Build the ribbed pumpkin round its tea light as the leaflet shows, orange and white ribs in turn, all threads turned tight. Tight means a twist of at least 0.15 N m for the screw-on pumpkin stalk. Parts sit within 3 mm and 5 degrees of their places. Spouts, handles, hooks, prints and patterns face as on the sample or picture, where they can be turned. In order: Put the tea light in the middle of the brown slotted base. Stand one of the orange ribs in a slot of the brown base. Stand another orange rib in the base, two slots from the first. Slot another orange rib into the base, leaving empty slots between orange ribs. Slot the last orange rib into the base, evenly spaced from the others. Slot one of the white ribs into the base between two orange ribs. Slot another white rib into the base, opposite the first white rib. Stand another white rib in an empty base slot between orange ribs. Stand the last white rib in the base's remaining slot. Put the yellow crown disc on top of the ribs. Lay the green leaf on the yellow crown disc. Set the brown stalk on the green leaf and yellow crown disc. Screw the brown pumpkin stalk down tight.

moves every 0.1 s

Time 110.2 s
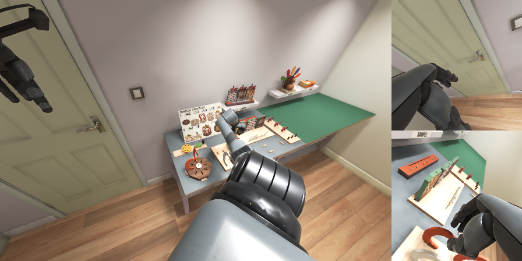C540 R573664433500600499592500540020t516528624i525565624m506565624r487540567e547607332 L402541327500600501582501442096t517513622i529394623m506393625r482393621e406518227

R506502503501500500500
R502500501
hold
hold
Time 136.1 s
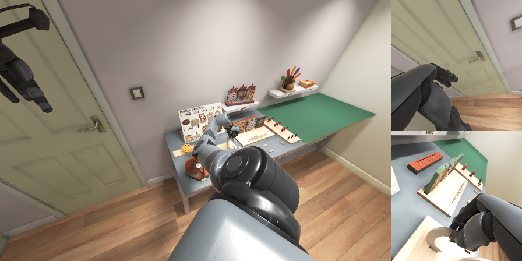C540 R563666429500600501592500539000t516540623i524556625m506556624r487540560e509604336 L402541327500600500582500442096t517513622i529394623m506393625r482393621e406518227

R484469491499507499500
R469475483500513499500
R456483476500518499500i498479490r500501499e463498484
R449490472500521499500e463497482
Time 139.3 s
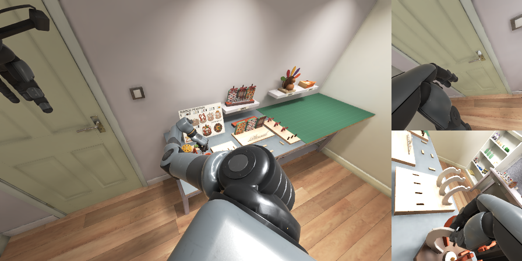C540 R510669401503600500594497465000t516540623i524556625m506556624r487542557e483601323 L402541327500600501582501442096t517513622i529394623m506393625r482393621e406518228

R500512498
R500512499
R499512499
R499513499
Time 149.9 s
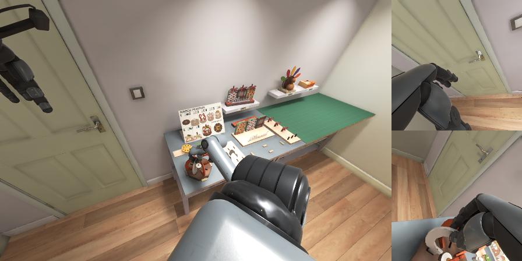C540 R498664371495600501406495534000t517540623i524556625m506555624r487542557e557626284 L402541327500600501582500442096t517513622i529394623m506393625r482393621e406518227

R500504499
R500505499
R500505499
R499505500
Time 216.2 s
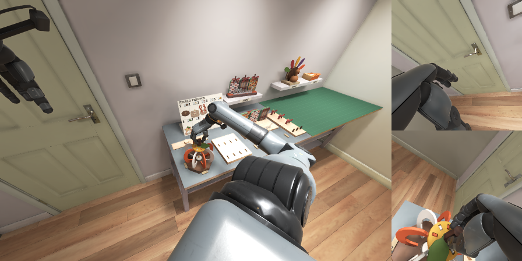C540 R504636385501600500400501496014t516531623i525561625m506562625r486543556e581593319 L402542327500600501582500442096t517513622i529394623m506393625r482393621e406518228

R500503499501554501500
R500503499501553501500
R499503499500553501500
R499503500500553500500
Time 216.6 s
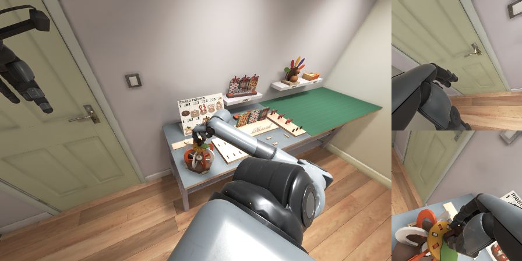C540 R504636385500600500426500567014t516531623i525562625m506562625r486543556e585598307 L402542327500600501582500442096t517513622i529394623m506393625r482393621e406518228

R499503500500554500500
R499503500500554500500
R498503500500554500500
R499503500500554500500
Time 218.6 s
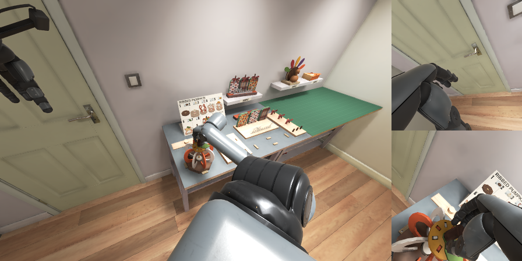C540 R503637384501600499436501577029t517524623i526570625m506570625r487540565e577610302 L402541327500600501582501442096t517513622i529394623m506393625r482393621e406518228

R501498501500447501500
R501498501500447501500e504477531
R500498501500447501500
R500498501500446501500
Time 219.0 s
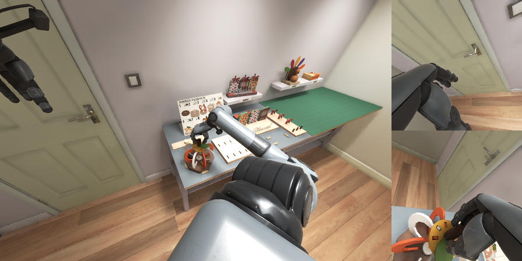C540 R504637384501600500401501510029t517524623i526569625m506570625r487540566e579599314 L402541327500600501582501442096t517513622i529394623m506393625r482393621e406518227

R500498501500446501500
R499498501500446500500
R499498501500450500500t500503500i500496500m500496500
R500498501499460500500t500504500i499494500m500495500
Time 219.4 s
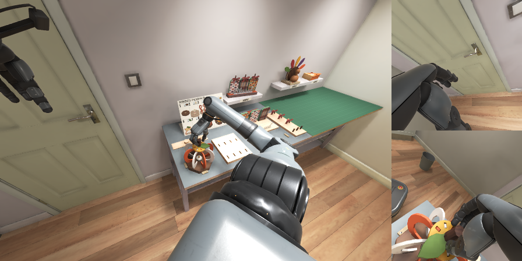C540 R504636385500600501422500438027t517525623i525568625m506569625r487540566e570592330 L402541327500600501582501442096t517513622i529394623m506393625r482393621e406518227

R500498501499473500500t500504500m500494500
R500499500500487500500t500504500i499494500m500494500e493491510
R500499500500496500500t500503500i499494500m500494500
Rt500504500i500499499m500497499
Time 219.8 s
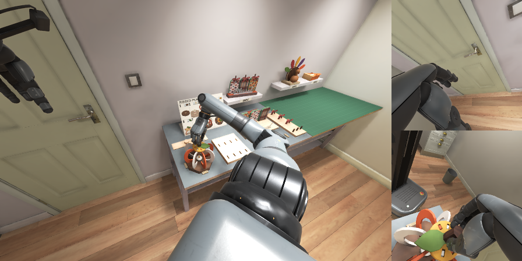C540 R504636385499600500440499420017t517528624i525562625m506562625r487540566e566589335 L402542327500600501582501442096t517513622i529394623m506393625r482393621e406518227

Rt500504499i500497499
Rt501510497i500495498m500496497r500500498
R500500500500501500500t502515495i499491497m500493496r500500497
R501501500501506500500m500492497
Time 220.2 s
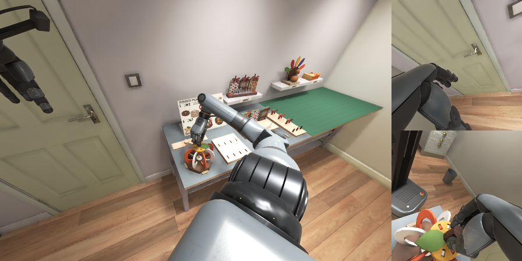C540 R504637385500600500440499420015t517530623i525562625m506562624r487540565e566589335 L402542327500600501582500442096t517513622i529394623m506393625r482393621e406518227

R501502500501514500500t501514496i499491497r500500497
R501502499500524500500r500500497
R501502499500534500500m500492497r500500497
R501502499500544500500
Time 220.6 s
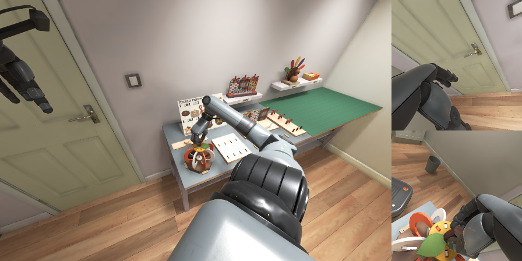C540 R504637385500600501417500444014t516530623i525561624m506562624r487540561e572592329 L402542327500600501582500442096t517513622i529394623m506393625r482393621e406518228

R501502499500551500500r500500497
R501502499500553501500
R500502499500554501500
R500502499500553501500t503514496r500501499
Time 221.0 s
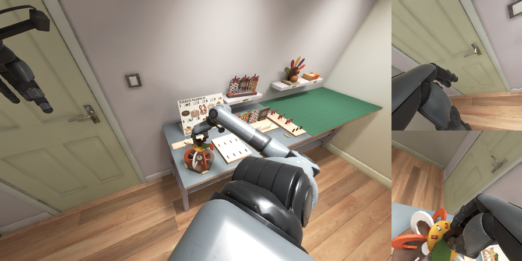C540 R504637385500600500401500517014t516530623i525561624m506562624r487540558e582596314 L402542327500600501582500442096t517513622i529394623m506393625r482393621e406518228

R500502499500554500500e504519468
R499502499500554500500
R499502499500553501500r500501499
R499502499501554501500
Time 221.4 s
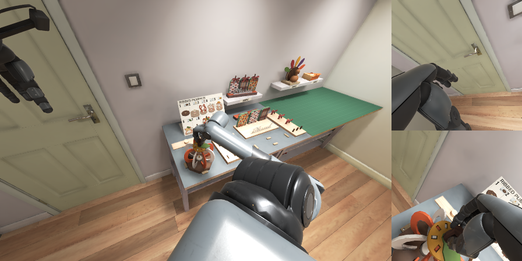C540 R504637385500600500435501576014t516530623i525561624m506562624r487541558e580606303 L402541327500600501582500442096t517513622i529394623m506393625r482393621e406518228

R498502499500553500500
R498502500500554500500
R499502500500554500500
R499502500500554500500
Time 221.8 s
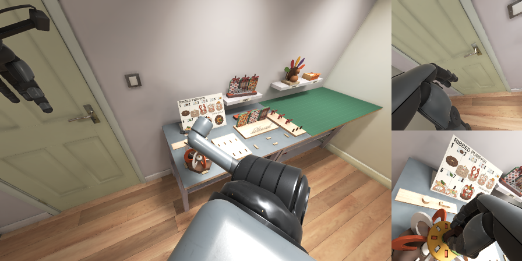C540 R504637385499600500517500598014t517530623i525561624m506561624r487542557e564618304 L402541327500600501582501442096t517513622i529394623m506393625r482393621e406518228

R499502500500551499500
R498502500500540499500
R499502500499525499500t502510497i500494498m500495498r500501500e466509505
R499502499499508500500t501503500i500498500m500498500r500501500
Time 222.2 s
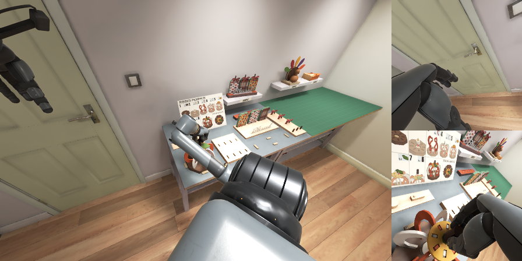C540 R504637386500600500569500573014t517530623i525561624m506561624r487542557e546624309 L402542327500600501582501442096t517513622i529394623m506393625r482393621e406518228

R499502499500492500500t500499500i500501500m500501500r500499500
R500502499500476500500t500499500i500501500m500501500r500499500
R500502499499465499500t500498500i500502500m500502500
R500501499500455499500t500498500i500502500m500503500
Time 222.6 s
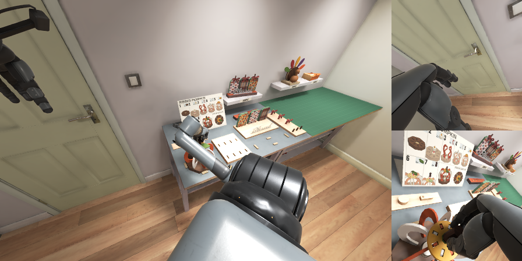C540 R503637385500600500545500589018t517528623i525563625m506563625r487542557e553623306 L402542327500600501582501442096t517513622i529394623m506393625r482393621e406518228

R500501499500449500500t500495500i501506500m500507500r500500502
R501499498500446500500m500505500r500499505e548477487
R501498498500446500500t500498500r500499505
R500499499500447501500r500499506
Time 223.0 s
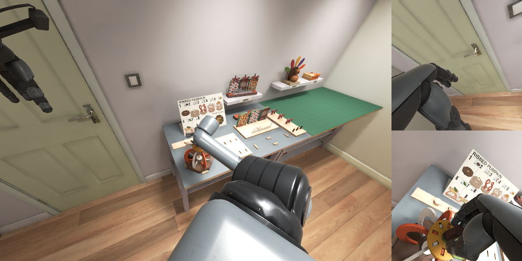C540 R504637385501600500471500596028t517524623i526569625m506569625r487541561e573613301 L402541327500600501582501442096t517513622i529394623m506393625r482393621e406518228

R500499500500447501500r500500505
R501499500500446501500r500500504
R501499500500446501500e514470524
R501498501500446501500
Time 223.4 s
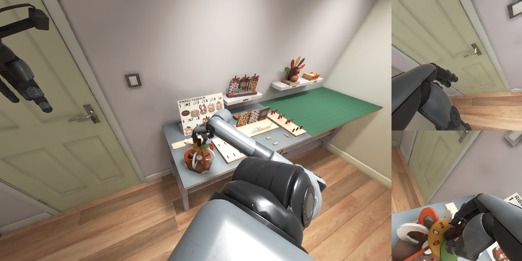C540 R504637384501600500412500547028t517524623i526569625m506569625r487540566e583600307 L402541327500600501582501442096t517513622i529394623m506393625r482393621e406518228

R500498501499447500500e492482535
R499498501499447500500
R499498501499446501500
R499499500500446501500
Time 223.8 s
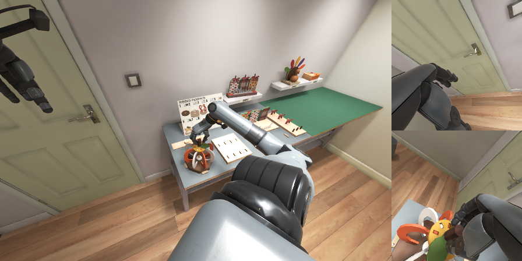C540 R504637385500600500402501481028t517524623i526569625m506569625r487540566e577594323 L402541327500600501582501442096t517513622i529394623m506393625r482393621e406518227

R500498501500449500500t500502500i500496500m500496500
R500498501500460500500t500504500i500495500m500495500
R500498500499474500500i500495500m500495500
R500499499499487500500t500504500i499495500m500495500
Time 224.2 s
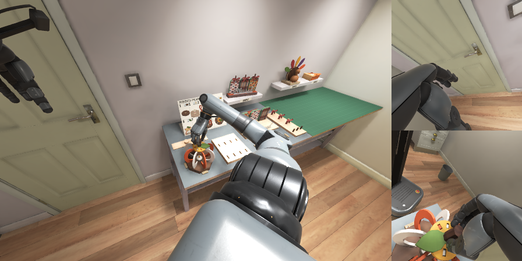C540 R505636385499600500437499423021t517527623i525565625m506565625r487540566e567589334 L402542327500600501582501442096t517513622i529394623m506393625r482393621e406518227

Rt500503500i499495500m500499500
Rt500503501i500499500
Rt500500499i500498499m500498499
Rt501506498i500495498m500495498r500500499
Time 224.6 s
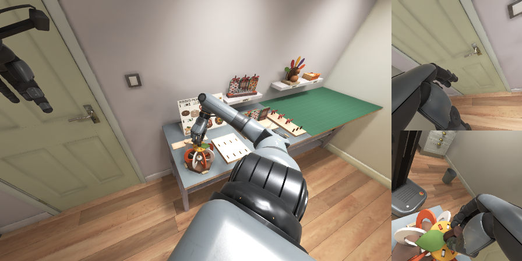C540 R504636385499600500439499420017t517529623i525563625m506563625r487540566e566589335 L402541327500600501582501442096t517513622i529394623m506393625r482393621e406518227

Rt501511496i499492497m500492497r500500497
R501501500500503500500t501514496i499491498m500492497
R501502500501509500500r500500497
R501502499501519500500r500500497
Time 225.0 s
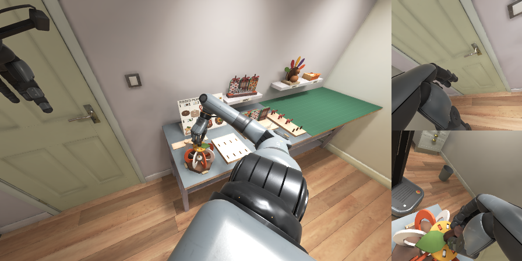C540 R505637385499600500432500427014t516531623i525561625m506561624r487540563e568589334 L402542327500600501582500442096t517513622i529394623m506393625r482393621e406518228

R501502499500529500500
R501503499499539500500t503513496r500500497
R501503499500548500500
R501502499500552500500r500501497
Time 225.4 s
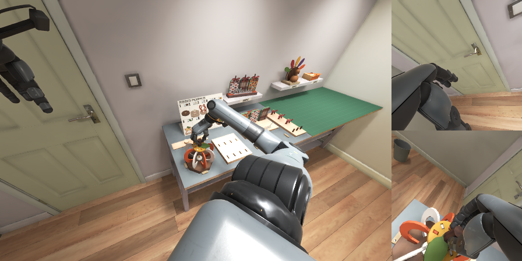C540 R504637385500600500402500479014t516531623i525561625m506561624r487541559e577593324 L402542327500600501582500442096t517513622i529394623m506393625r482393621e406518228

R501502499500553500500
R500503499500553500500
R500503499500554501500r500501498e509516465
R500503499500553501500
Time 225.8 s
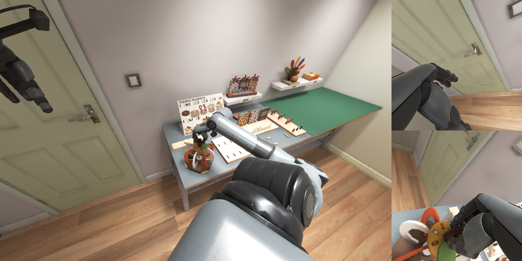C540 R504637385500600500416500554014t517531623i525561625m506561624r487542557e584598309 L402541327500600501582500442096t517513622i529394623m506393625r482393621e406518228

R499503499500553500500
R499503499500553500500e478532484
R499503499501553500500
R499503499500554500500
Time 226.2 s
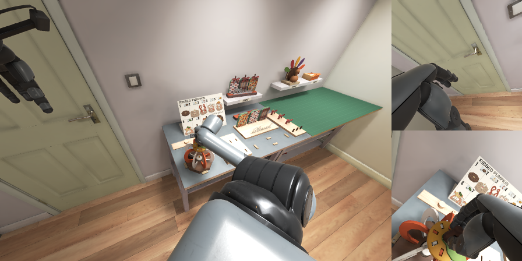C540 R504637385499600500478500597014t517531622i525561625m506561624r486542556e576610302 L402542327500600501582501442096t517513622i529394623m506393625r482393621e406518228

R499503500500554500500
R499503500500554500500
R499503500500553499500e450519519
R499502500499545499500
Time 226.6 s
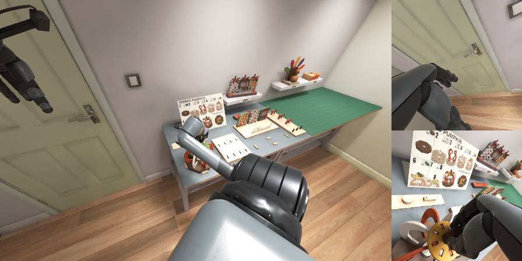C540 R504637386499600501552500585014t517531623i525561625m506561624r486542556e557621307 L402542327500600501582501442096t517513622i529394623m506393625r482393621e406518228

R499502500499534500500t502512497m500494498r500501500
R499502499499517500500t501506499i500496499m500497499e476507502
R499502499500500499500t501500500i500501500m500501500r500499500
R500502499500484499500t500499500r500499500
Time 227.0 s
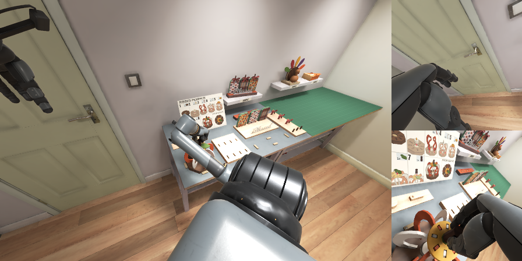C540 R503637386500600501565499576016t517530623i525562625m506562624r486542556e547624309 L402542327500600501582501442096t517513622i529394623m506393625r482393621e406518228

R500502499499470500500t500499500i500502500m500502500
R500502499499460500500t500498500i500502500m500502500
R500501499500452500500t500497500i500503500m500504500
R501500499500447500500t500494500i501508499m500507500r500499504e550477485
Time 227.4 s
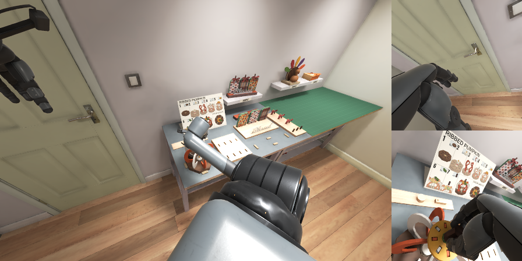C540 R503637385500600500510500600022t517527623i525565625m506566624r487542556e562619304 L402542327500600501582500442096t517513622i529394623m506393625r482393621e406518227

R501499499500446500500i501506499m500505500r500499505
R501499499500446501500t500498500i500503500r500499505
R501499499500447501500r500499506
R501498499500446501500r500499505
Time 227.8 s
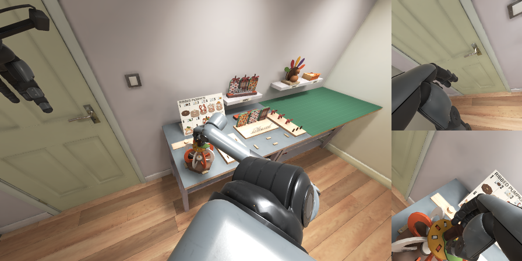C540 R504637385501600500436501577029t517524623i526570625m506570624r487540564e579607302 L402541327500600501582501442096t517513622i529394623m506393625r482393621e406518228

R500499500500447501500t500501501r500500504
R500499501500447501500e507474527
R501498501500447500500
R500498501500446500500
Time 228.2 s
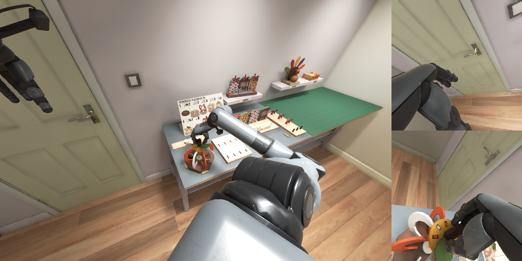C540 R505637385501600501400501510028t517524624i526569625m506570624r487540566e583595313 L402541327500600501582501442096t517513622i529394623m506393625r482393621e406518227

R499498501499446501500
R499498500499446501500
R499498501500447500500t500501500i500499500
R500498501500454500500t500506500i500495500m500496500
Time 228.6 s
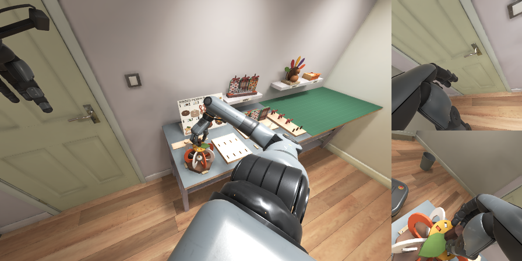C540 R505637385500600501422500437027t517525624i526569625m506569624r487540566e573589329 L402541327500600501582501442096t517513622i529394623m506393625r482393621e406518227

R500498501499466500500
R500498500499480500500t500505500i499495500m500495500
Rt500505500i499494500m500495500
Rt500505500i500499500
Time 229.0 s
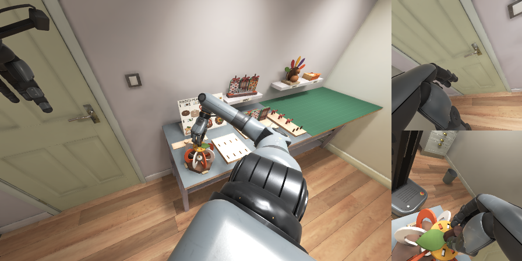C540 R505636385499600500440499420017t517531624i525564625m506564625r487540566e567587336 L402541327500600501582501442096t517513622i529394623m506393625r482393621e406518227

Rt500500499m500495500
Rt500506498i500495498m500498499
R500501499500503500500t501511497i499492498m500496498r500500497
R501503499500509500500t501513497i499492498
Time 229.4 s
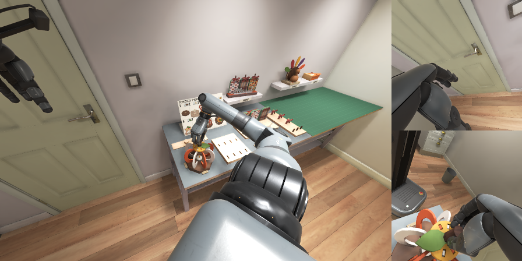C540 R505636385499600500437500422015t516531624i525563625m506563624r487540565e567587335 L402541327500600501582500442096t517513622i529394623m506393625r482393621e406518227

R501502499500519500500m500496498r500500497
R501502499500529500500t502512496r500500497
R501503499500540500500t502514496i499492498m500494498r500500497
R501503499500548500500t503515495i499491497r500500497
